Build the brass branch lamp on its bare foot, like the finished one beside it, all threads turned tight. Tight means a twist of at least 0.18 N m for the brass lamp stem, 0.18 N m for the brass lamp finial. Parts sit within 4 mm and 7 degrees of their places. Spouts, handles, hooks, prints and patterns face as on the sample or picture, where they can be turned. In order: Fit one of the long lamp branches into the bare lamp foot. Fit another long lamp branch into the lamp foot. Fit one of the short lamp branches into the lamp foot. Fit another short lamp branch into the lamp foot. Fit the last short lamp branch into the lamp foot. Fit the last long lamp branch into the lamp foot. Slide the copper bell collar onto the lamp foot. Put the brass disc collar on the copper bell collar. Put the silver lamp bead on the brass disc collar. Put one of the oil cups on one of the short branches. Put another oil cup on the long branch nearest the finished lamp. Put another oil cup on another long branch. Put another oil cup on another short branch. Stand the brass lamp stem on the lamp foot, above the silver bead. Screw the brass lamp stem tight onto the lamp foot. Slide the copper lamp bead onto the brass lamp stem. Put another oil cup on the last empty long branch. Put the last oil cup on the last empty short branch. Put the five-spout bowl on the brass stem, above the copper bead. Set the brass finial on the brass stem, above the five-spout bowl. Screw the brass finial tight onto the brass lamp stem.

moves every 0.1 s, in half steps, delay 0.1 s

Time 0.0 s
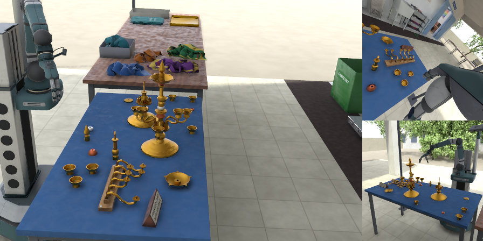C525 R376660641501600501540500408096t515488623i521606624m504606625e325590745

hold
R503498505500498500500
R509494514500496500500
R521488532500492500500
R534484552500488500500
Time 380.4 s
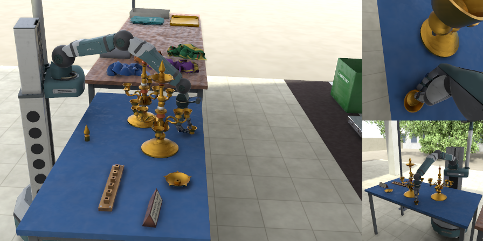C525 R521728707550580534434560455005t515537624i521557625m504557625e439621723

Rt500505500i500495500m500496500
Rt500501500i500498500m500499500
R500496500t500506498i500497499m500499499
R500490500t501512495i499494497m500497498
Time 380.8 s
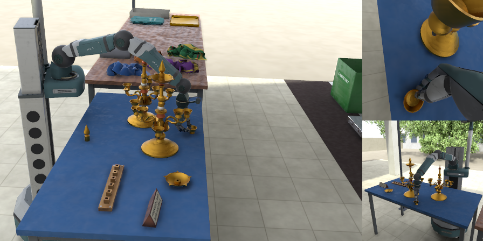C525 R521728707550580534434560455000t515539625i521554626m504553626e439621723

R500486500t501515494i499492496m500496497
R500482500
R500474500i499490496m501495498
R498466500
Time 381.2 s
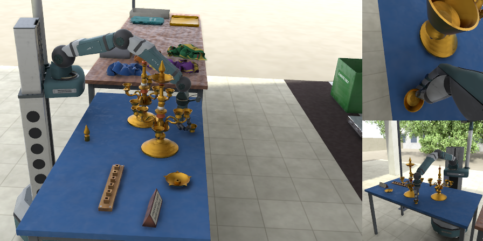C525 R521725707550580534434560455000t515542624i521554625m504552625e438620723

R498468498
R500474500m500495498
R502484500
R500496500
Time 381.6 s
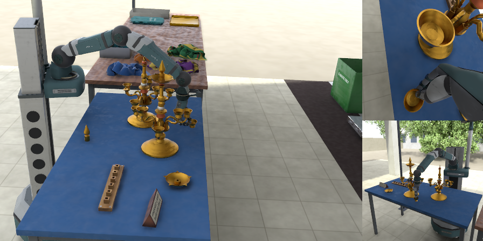C525 R521718707550580534434560455000t515541624i520553625m505552625e436616723

hold
hold
R498488500
R496474501
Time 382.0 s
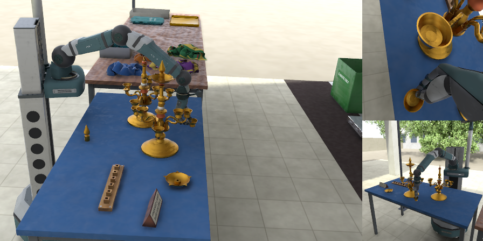C525 R521718707550580534434560455000t515541624i520553625m504552625e436615723

R492454500
R488434501
R482410502
R476392503
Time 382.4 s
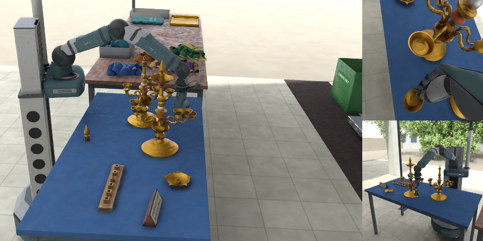C525 R519706707550580534434560455000t515541624i520553625m504552625e433609724

R470386505
R466384505
R461386509500502502500
R455388510
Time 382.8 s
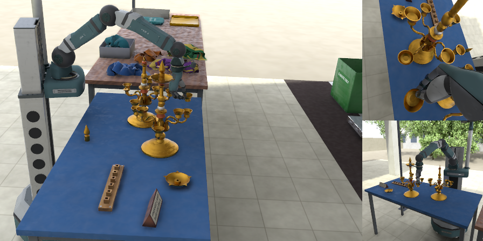C525 R512681708550580534434560455000t515541624i520553625m504552625e423593726

R449392511
R441396513
R434400517500502502500
R427406520
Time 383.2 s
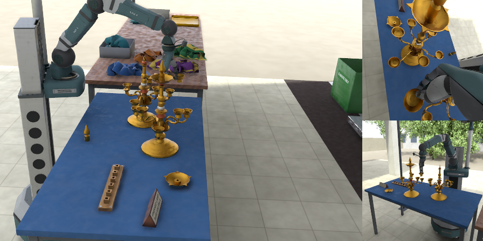C525 R500657711550580533434560456000t515541624i520553625m504552625e408580729

R419416522500504502500
R410426526500506502500
R400440530501506504500
R395454534501508504500
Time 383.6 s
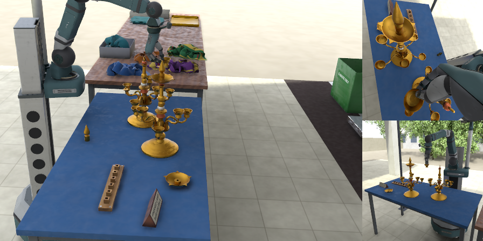C525 R481639716551580531432560458000t515541624i520553625m504552625e389570734

R392476538501510504500
R388498541501514506500
R391522543502516508500
R399544545500518508500
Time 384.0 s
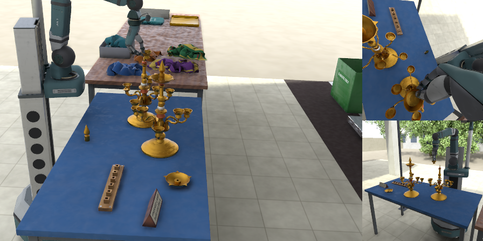C525 R457636724552581527427559465000t515541624i520553625m504552625e365565740

R413568544500522508500
R425584541500524508500
R438592536497522507500
R450594532497520507500
